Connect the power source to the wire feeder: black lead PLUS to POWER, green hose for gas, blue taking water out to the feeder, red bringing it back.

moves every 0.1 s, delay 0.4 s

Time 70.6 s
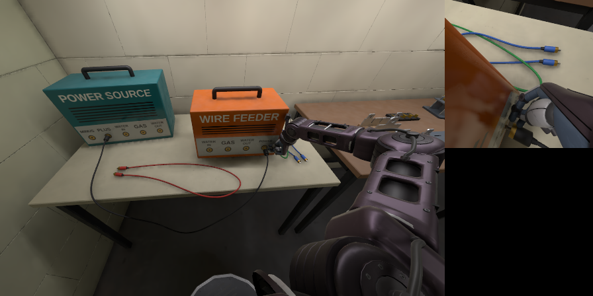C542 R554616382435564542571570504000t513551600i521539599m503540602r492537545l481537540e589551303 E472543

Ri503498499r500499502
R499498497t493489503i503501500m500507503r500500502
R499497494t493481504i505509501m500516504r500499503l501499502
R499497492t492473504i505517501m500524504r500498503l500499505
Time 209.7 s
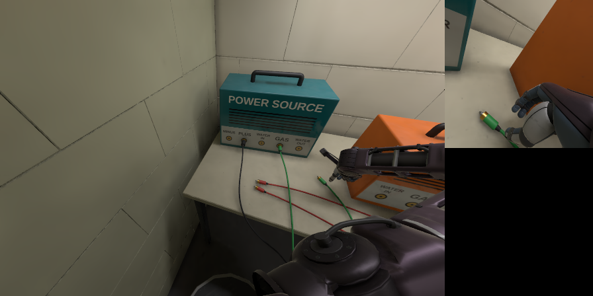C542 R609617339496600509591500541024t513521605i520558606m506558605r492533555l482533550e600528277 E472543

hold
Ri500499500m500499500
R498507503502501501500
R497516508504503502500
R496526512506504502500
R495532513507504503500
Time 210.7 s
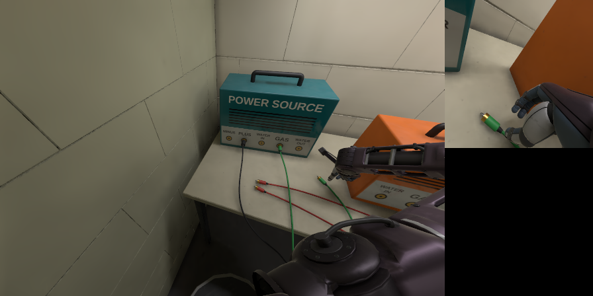C542 R609620341496599511593500538023t513521605i520557606m506557605r492533555l482533550e600531278 E472543

R499505500501500500500
hold
Rm500501501
hold
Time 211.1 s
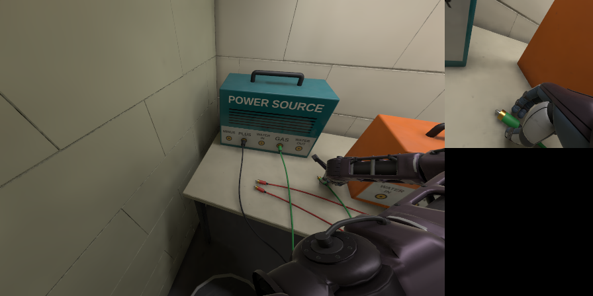C542 R607631344494598517594500535023t513521605i520557606m506557605r492533555l482533550e600539283 E472543

hold
Rt500506500i500494500m500496501
hold
R499500500t500506500i500494500m500495501
Rt500506500i500493500m500495500
Rt500501500i499499500m500494500
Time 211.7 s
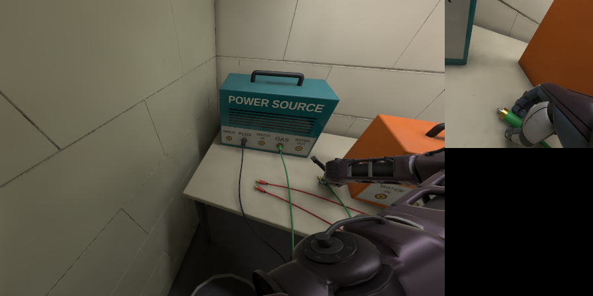C542 R607632344494598518594499535023t513521605i520557606m506556605r492533555l482533550e600540284 E472543

Ri499499499m500496500
Rt501510497i499494498m499497499
Rt502519494i499490497m499495497r500501498l500500498
Rt502526490i498488496m499492495r500500497
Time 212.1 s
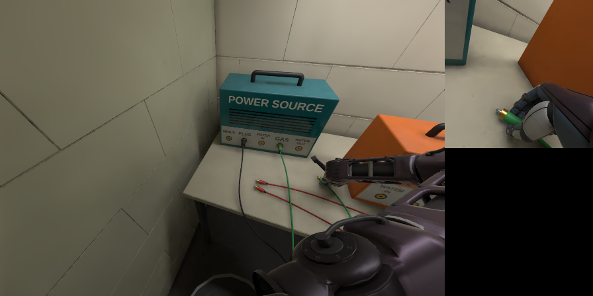C542 R608632344494598518594499535013t513526605i521551606m506551606r492533555l482533550e600540284 E472543

Rt502524490m499491495l501500498
Rt503523491i497488496r500500498l501501498
Ri497487495m499490496r500500498
R499498499r500500498l500500498
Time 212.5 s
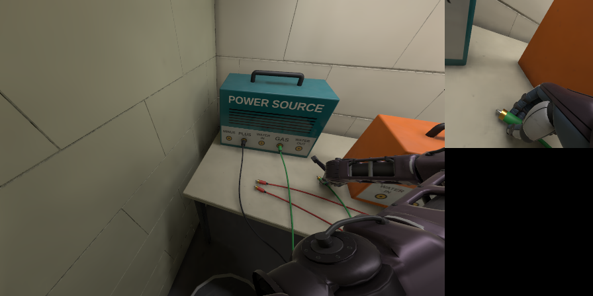C542 R607632344494598518594499535011t513527605i521550606m505550605r492534554l482533549e600540284 E472543

R499490496
R500480492500501500500r500500498l500500498
R502471481500503501500
R504466468501505502500
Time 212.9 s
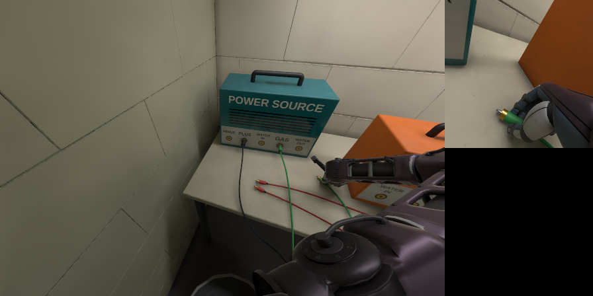C542 R607632344494598518594500535010t512528605i520550606m505551605r492534552l482534547e600540284 E472543

R506464455502507502500r500501498l500501498
R508464446502508503500
R512466441502510504500
R519470440503512504500
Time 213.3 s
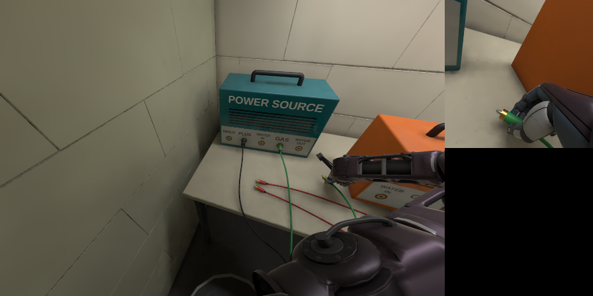C542 R608624339493598519595500532010t512528605i519550606m505550605r492533549l482534545e601534279 E472543

R529477442503515504500t503522491r499501499
R538486447504518505500
R546494453505520506500
R551501461506521505500
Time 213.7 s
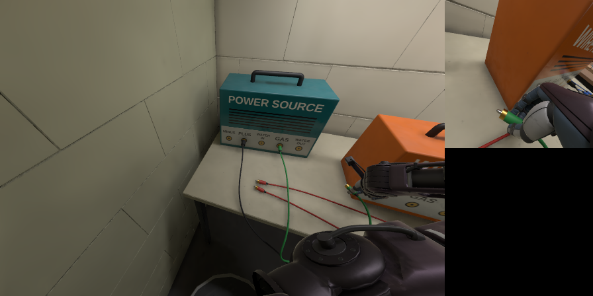C542 R611611320492597522597503523010t512528605i519550606m505550605r492534548l482535543e599517262 E472543

R551507472506519504500
R545514486505516503500
R539521501504513502500
R534526511503511501500
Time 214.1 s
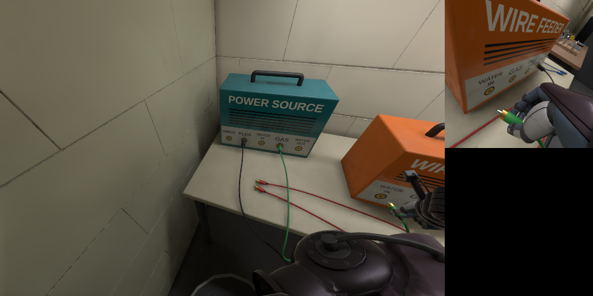C542 R629605296491594532599511495010t512528605i519550606m505550605r491535547l482535543e595509244 E472543

R528526516502508500500
R523522517502506500500
R515515513501505500500e506517526
R509509509e503511519
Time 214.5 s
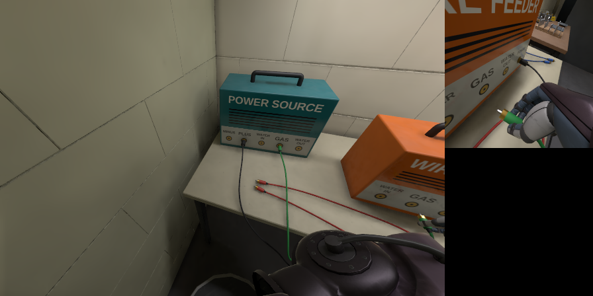C542 R647612292495591541595517475010t512528605i519550606m505550605r491535547l482535543e598515245 E472543

R503504504500501499500e502507509
hold
Rt502522491i499487495r500501500
hold
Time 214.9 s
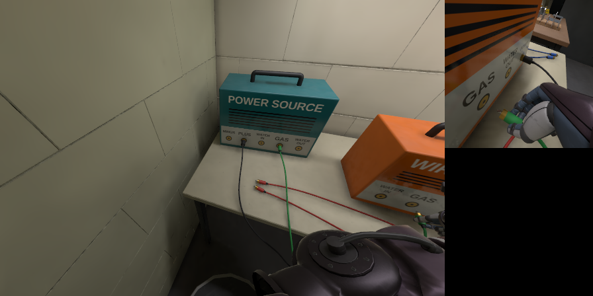C542 R656620297497590543593518468010t512528605i519550606m505550605r491535547l482535543e602525256 E472543

hold
hold
R501501506502504499500
R502502511503507498500
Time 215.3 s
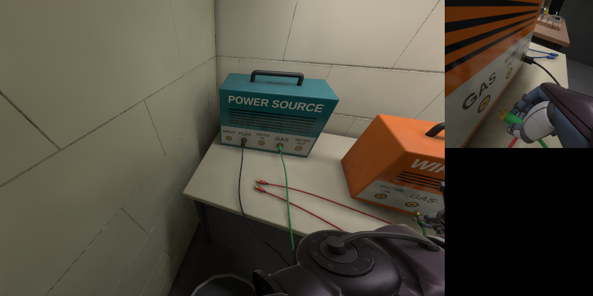C542 R657621298498590543593518467010t512528605i520550606m505550605r491535547l482535543e603526257 E472543

R503503514503506499500
R503502514502504499500
R502500511
R501499507
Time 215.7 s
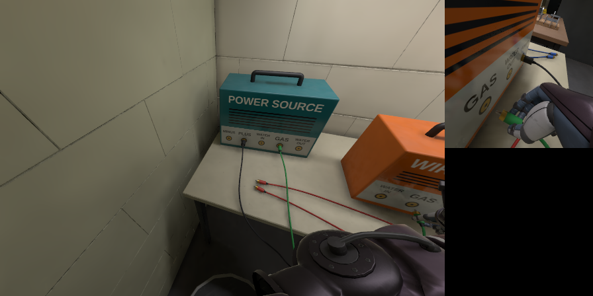C542 R658621300501589545592517464010t511527605i521549606m505550605r491536547l482535543e603527257 E472543

R500498503
R499498502t505522492i497489496m500489495
R499497502
R499495502
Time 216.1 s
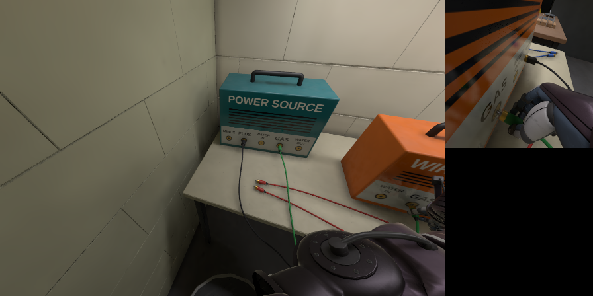C542 R660622304504588547590517460010t510528604i521549606m505550605r491536547l482535543e604530260 E472543

R499493501t507523492
R499494501
hold
R498499502
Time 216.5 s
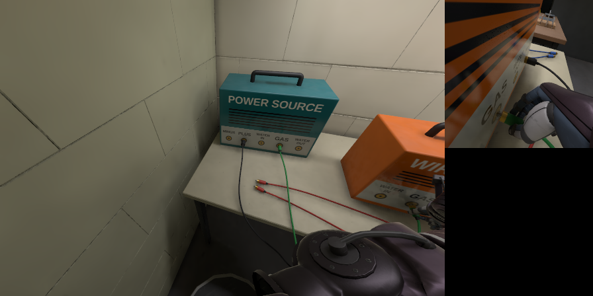C542 R660621305504588547590517460010t509527604i520549606m505551605r491536547l482535543e604530261 E472543

hold
Rt508523491
hold
hold
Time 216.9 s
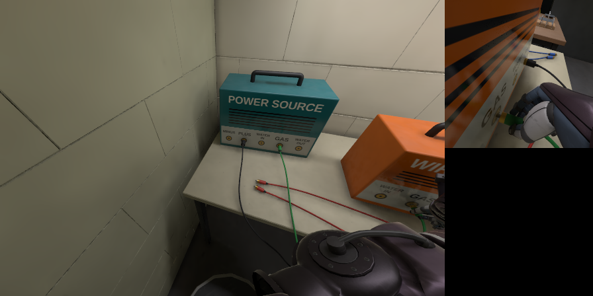C542 R660620304504588547590517460009t509528605i520549606m506551605r491536547l482535543e603528261 E472543

Rt510535480i496481491m499483490r500500501l500500501
Rt513548463i494472484m498475483
R499499504t514550458i494470482m499473481
R498500505t514549458i494469481m501473481r500500499
R497500507t515548458l500500499
R497500508m499472480
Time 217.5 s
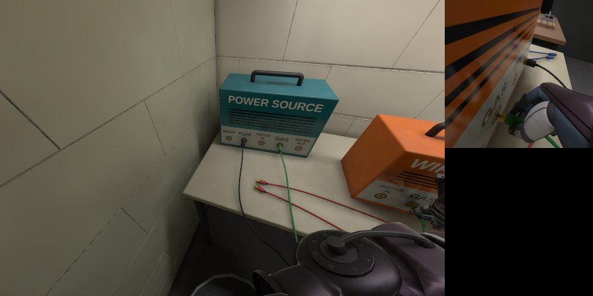C542 R660620305504588547590517460008t510529604i520549606m503550605r491536547l482535543e603529261 E472543

R497500508
hold
hold
R496500508
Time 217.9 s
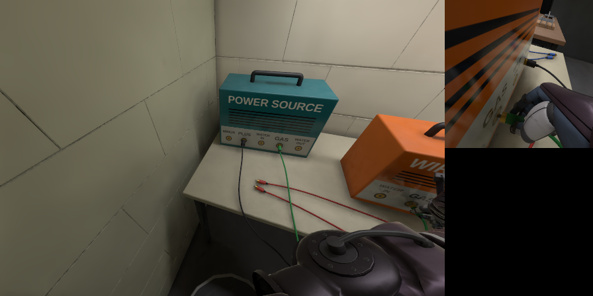C542 R660620305504588547590517459007t509530604i520550606m505550605r491536547l481535543e603529262 E472543

R496501510
R495501512
R495501513i494468480r500501500
Rt513547459i494469482m499473482
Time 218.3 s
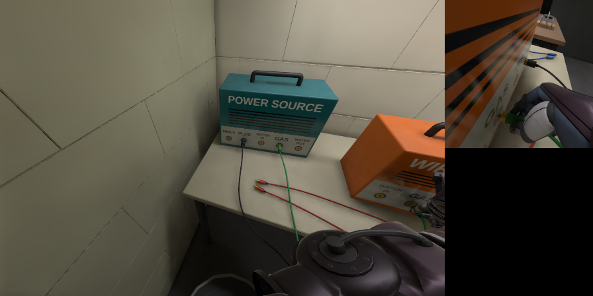C542 R660620306504588546590517459007t509530604i520550606m504550605r491536547l481535543e603529262 E472543

hold
hold
hold
hold
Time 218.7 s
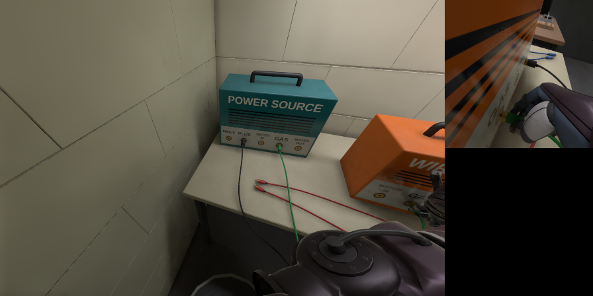C542 R660620307505589546589517459007t509531603i520551606m504550605r491536547l481535543e603529264 E472543

hold
Rt515543462i492465480m499474482
Rt515540465
hold
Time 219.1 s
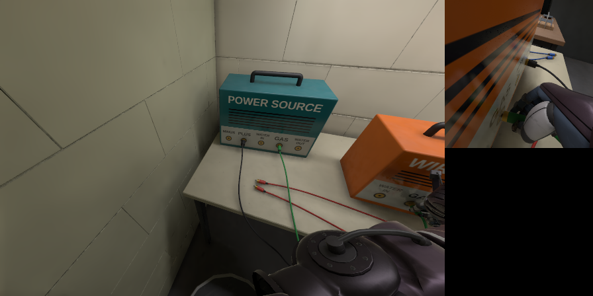C542 R660620307505589546589517458006t507533602i520552606m505551606r491536547l481535543e603529264 E472543

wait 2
R497498504
R496499499t513537471i492467483m499479486
R495500496t511532478i493470486m499483489r500500499
R495500493t509527484i494474489m499486492
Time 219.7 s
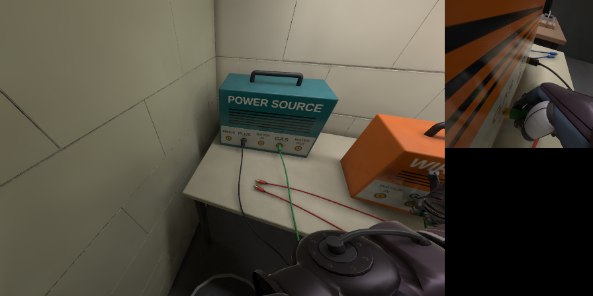C542 R659621307504589546589517459000t507539600i521553607m504545604r492537547l481535543e603529264 E472543

R495498491t507522489i494477491m499489494
R494497488t505519491i495478492m499490495
R491494487500499499500t504517492i495484494m498491495e500498480
R489492485499497500500t503510496i495494498m497494497e499495477
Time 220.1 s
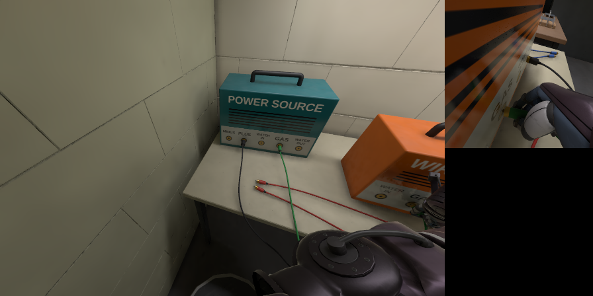C542 R658621306504589546590517459000t509539601i522553607m505544604r491536547l481535543e603529261 E472543

R481485482499495500500t503503499i496497499m499497498e495486473
R472478480498492499500t504504499
R461471481497488498500
R454469487495484498500t503508498i498494498m500496498
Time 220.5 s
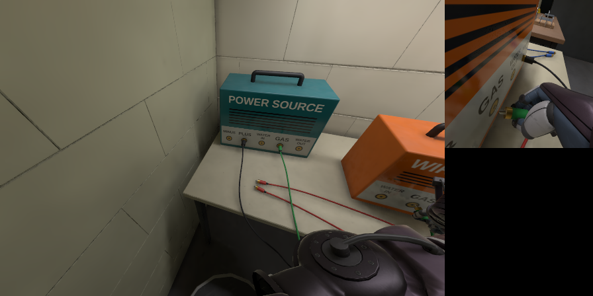C542 R657620302504588547590517460000t510539602i523543604m506545605r492536547l481535543e604529256 E472543

R450474500494480498500t502510497i498493498
R448481514494477497500t502511496m499495498
R448490530494475496500t503513494i498491496m499494497
R449497541494474496500t503514494i498490496
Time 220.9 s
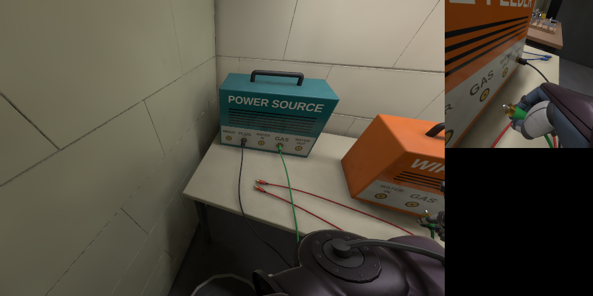C542 R648614295501589545593515467000t511536603i520544605m505545604r492536547l481535543e600520243 E472543

R455504545494476496500
R463509546496480496500i498492497e509509538
R474515545497485496500
R483519544498488497500
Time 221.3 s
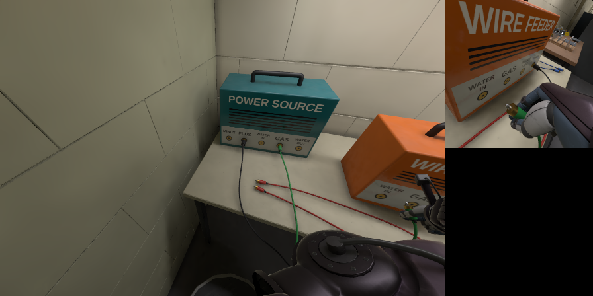C542 R626604299493593536600509498000t511537603i520544605m505544604r492536547l481535543e595512239 E472543

R489523543499490498500
R493525541500492498500
R495525537500494498500
R496525533499495498500
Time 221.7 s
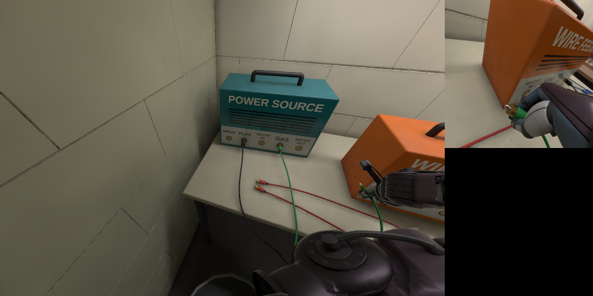C542 R611608317489596527596504527000t512537603i520544605m505543604r492536547l481535543e598515254 E472543

R496524526500496499500
R497524519500497499500
R498521509500498499500
R499517503
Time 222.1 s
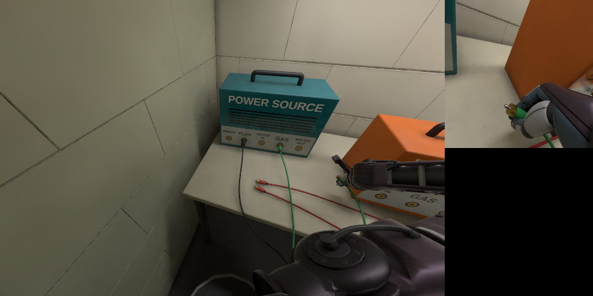C542 R608618333489596524592502538000t512537603i520544605m505543604r492536547l481535543e602526269 E472543

R499511500
R499507500
hold
R499501500
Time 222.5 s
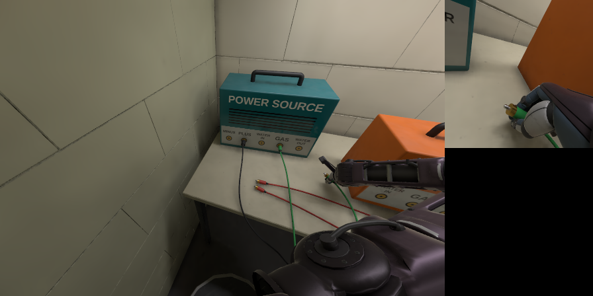C542 R607628341489597522591501542000t512537603i520544605m505543604r492536547l481535543e602535277 E472543

hold
hold
hold
Rt501507497i499495498m500497498
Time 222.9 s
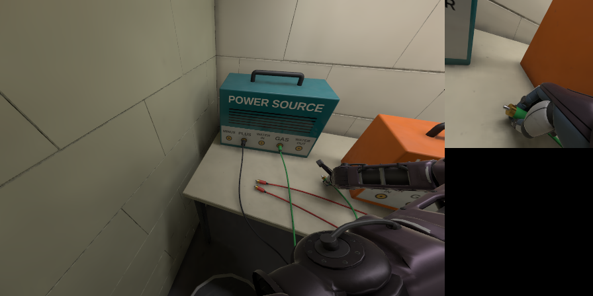C542 R607631342489597522591501543000t512537603i520544605m505543604r492536547l481535543e602538279 E472543

Rt501500500i500499500m500499500
Rt500498500i500502500m500502500
Rt500496500i500504500m500504500
Rt500489500i500512499m500511500r500500501l500500501
Rt501485501i499514499m500512501r500497503l501498502
Rt501488501i500510500r500499504l501498504
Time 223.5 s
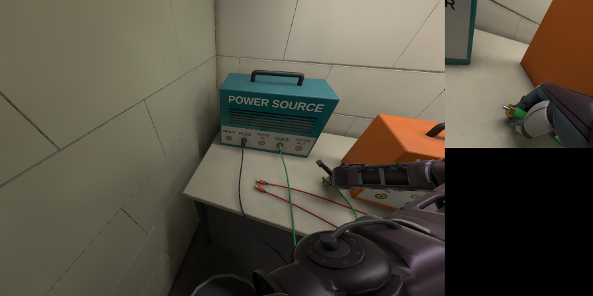C542 R607632342489597522591501542000t512536603i520545606m505544604r492536547l481535543e602538279 E472543

Rr500498506l501499503
Rl500500502
Ri500499500m501501500r500499504l500500504
hold
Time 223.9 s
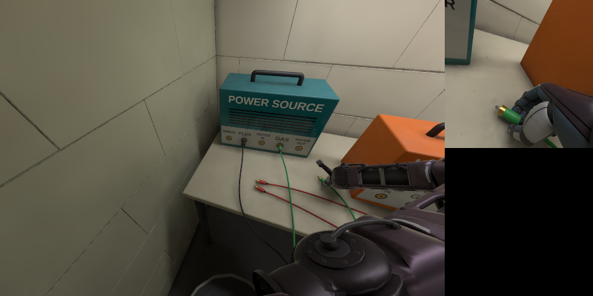C542 R607632342489597522591501542018t512524604i520556605m505555605r492535548l482534544e602538279 E472543

Rr500500502
hold
hold
R499497499
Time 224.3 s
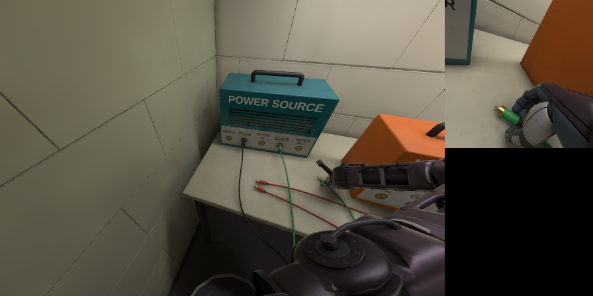C542 R607632342489597522591501542025t512520604i520558605m505557605r492534554l482533548e602538279 E472543

R499492499500501500500
R501485497
R502478493500501499500
R504473489
R505471486
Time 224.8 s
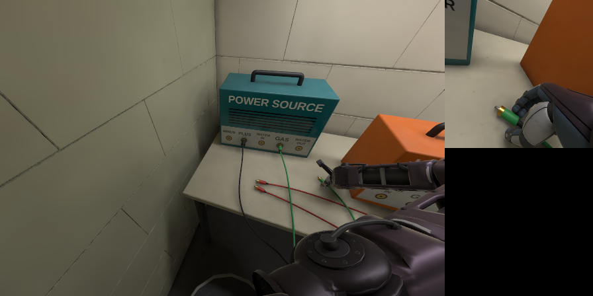C542 R607631341489597522591501542025t512520604i520558605m506558605r492534555l482533550e602538279 E472543

R505474487
R504481490
R502489494
R500495497
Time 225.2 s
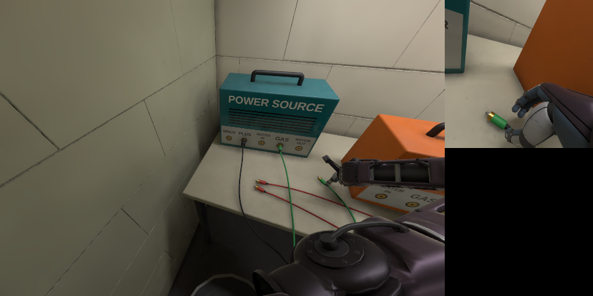C542 R609622338490597523591500541025t512520604i520558605m506558605r492534555l482533550e602532274 E472543

hold
hold
hold
R497509507t500502500i500499500m500499500
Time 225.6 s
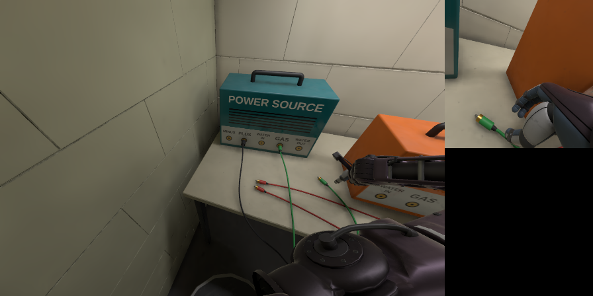C542 R611615335490597523591500541025t512520604i520558605m506558605r492534555l482533550e601525268 E472543

R494518514499499500500t501507499i499496499m499496499r500500499l501500499
R493527519499498500500t500502500i500499500m500498500r499500500l501500500
R493530519t501508498i499496499m500496498r500500499l500500499
R494528514500499499500t500497501i500502501m500502501r500500501l500500501
R496523508500499499500
